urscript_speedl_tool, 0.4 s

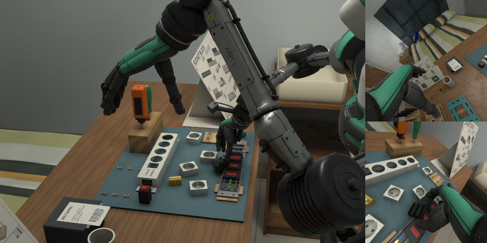R 107 699 1154, -15 98 -15, -19 12 97, 54, tips 15 12 124, 23 81 125, 6 81 125, -10 40 66, -21 39 59. L -73 313 678, 0 100 1, 98 1 -20, 96, tips 15 12 123, 21 -106 124, 4 -106 125, -13 -107 122, -28 -104 102. Base. Camera 775, -1 45 89, 100 3 0

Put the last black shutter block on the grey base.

speedl(in_tool([-0.008, 0.002, 0.064, -0.01, -0.05, 0.11]), a=5) # right
rq_move(111) # right
set_thumb([0.000, 0.000, 0.000]) # right
set_index([0.000, 0.000, 0.000]) # right
set_middle([0.000, 0.000, 0.000]) # right
set_ring([0.000, 0.000, 0.000]) # right
set_little([0.000, 0.000, 0.000]) # right
speedl(in_tool([0.000, 0.000, 0.000, 0.00, 0.00, 0.00]), a=5) # left
rq_move(0) # left
set_thumb([0.000, 0.000, 0.000]) # left
set_index([0.000, 0.000, 0.000]) # left
set_middle([0.000, 0.000, 0.000]) # left
set_ring([0.000, 0.000, 0.000]) # left
set_little([0.000, 0.000, 0.000]) # left
set_base([0.000, 0.000, 0.000])
